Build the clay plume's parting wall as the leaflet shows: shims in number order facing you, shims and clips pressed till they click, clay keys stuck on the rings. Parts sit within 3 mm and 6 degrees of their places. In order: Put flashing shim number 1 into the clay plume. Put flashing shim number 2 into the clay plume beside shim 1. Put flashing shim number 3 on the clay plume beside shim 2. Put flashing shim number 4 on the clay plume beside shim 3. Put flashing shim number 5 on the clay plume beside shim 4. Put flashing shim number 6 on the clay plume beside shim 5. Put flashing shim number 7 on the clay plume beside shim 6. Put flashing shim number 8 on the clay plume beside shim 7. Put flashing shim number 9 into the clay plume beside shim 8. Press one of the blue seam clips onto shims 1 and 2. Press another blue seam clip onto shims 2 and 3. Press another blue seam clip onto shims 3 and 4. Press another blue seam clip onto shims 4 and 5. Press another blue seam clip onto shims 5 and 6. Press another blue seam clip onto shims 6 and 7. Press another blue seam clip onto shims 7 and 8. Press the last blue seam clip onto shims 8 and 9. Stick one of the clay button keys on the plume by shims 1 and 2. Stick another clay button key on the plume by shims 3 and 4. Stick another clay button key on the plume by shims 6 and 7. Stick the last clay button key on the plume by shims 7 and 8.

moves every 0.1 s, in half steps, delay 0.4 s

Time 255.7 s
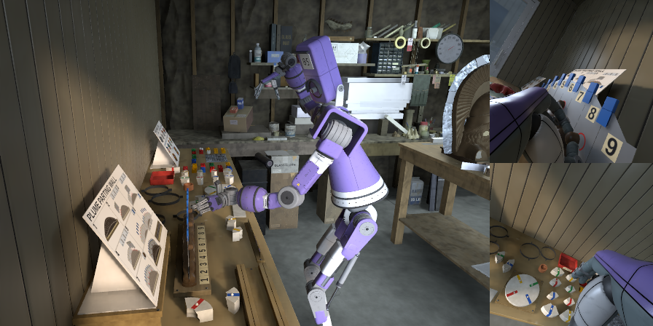C516 R530544739499600500400499510096t515488623i521606624m504606625r487607622e590555765 L444645591410528467480542589005t518468607i519441609m507455562r489457556e548632597

hold
hold
hold
Lt500497499i501505498
L497500499t500500501i500501500
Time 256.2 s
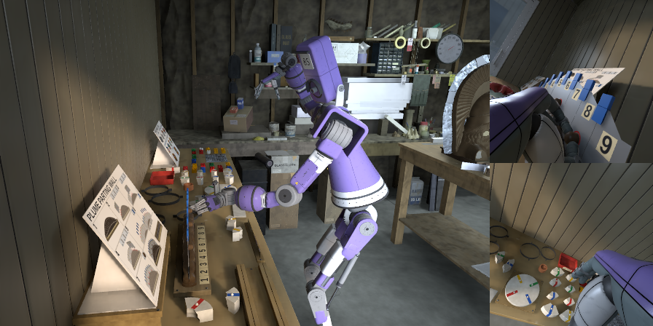C516 R530544739499600500400499510096t515488623i521606624m504606625r487607622e590555765 L442645590410528467481542589005t518468607i518441608m507455562r489457556e546631598

Lt500501500i500499500
Lt500502500i500498500
Lt500503500i500498500
Lt500504500i500498500
Lt500509501i499490499m500501504r500502504
L500500500t499516500i498483498m500502507r500503506
L513498501t498520504i497481502m500501508r501503507
L528498503t497524512i498484512m499500506r500501506
L548496505499498498500t498517516i499486518m499500505r500500504e536524482
L560490504500494500500t499514512i500486513
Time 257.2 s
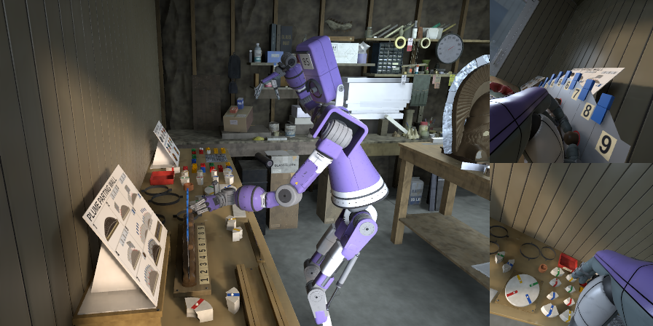C516 R530544739499600500400499510096t515488623i521606624m504606625r487607622e590555765 L442645590410528467481542589010t517471606i518438608m507455562r490457556e546631598

L569484500500484500500t503511505i501487504r500500501
L575478499500472500500t501509500i500489499
L570474498500468500500t500505499i500493498
L562474496498470501500
L549480495498476501500
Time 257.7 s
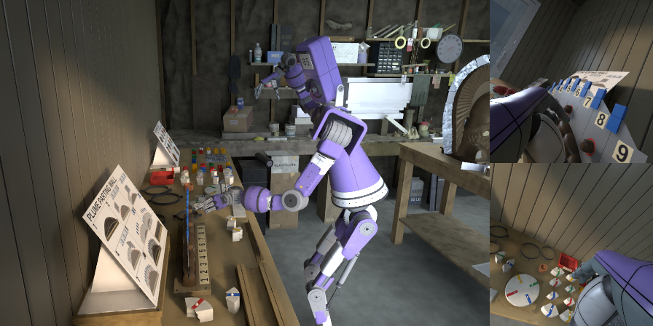C516 R530544739499600499400499510096t515488623i521606624m504606625r487607622e590555765 L451643591411529465479542588057t514503623i515406625m506457574r490460565e553635595

L536484496500480500500
L518492498
L504496500
hold
L500500500
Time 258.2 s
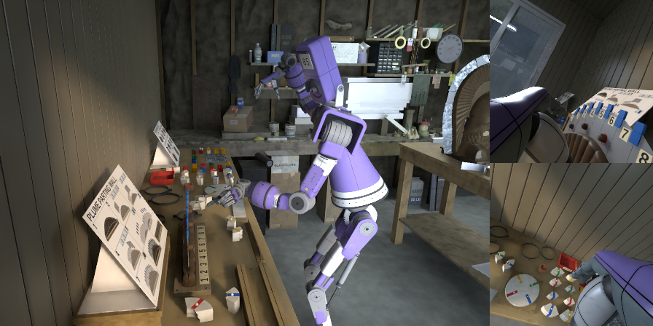C516 R530544739499600499400499510096t515488623i521606624m504606625r487607622e590555765 L470637589422529445458542581071t515512623i515395623m506457574r490460566e560638599

hold
hold
hold
hold
hold
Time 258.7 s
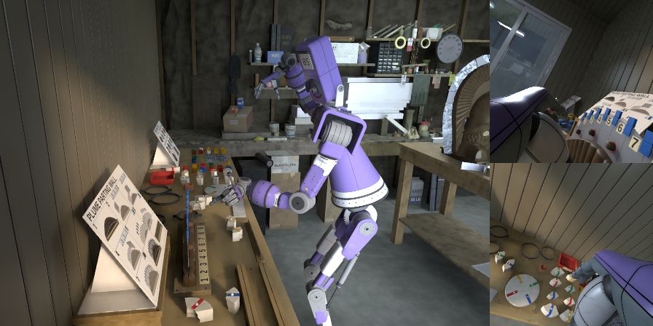C516 R530544739499600500400499510096t515488623i521606624m504606625r487607622e590555765 L472636588425529441455542579071t515512623i515395623m506457574r490460566e560638600

hold
hold
hold
hold
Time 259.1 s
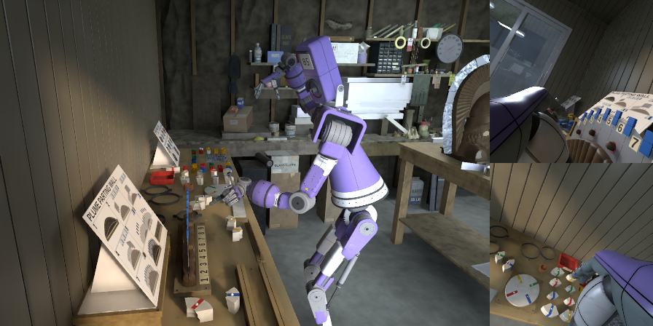C516 R530544739499600500400499510096t515488623i521606624m504606625r487607622e590555765 L472636589425529441455542579071t515512623i515395623m506457574r490460566e560638600

hold
hold
hold
hold
hold
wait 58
done
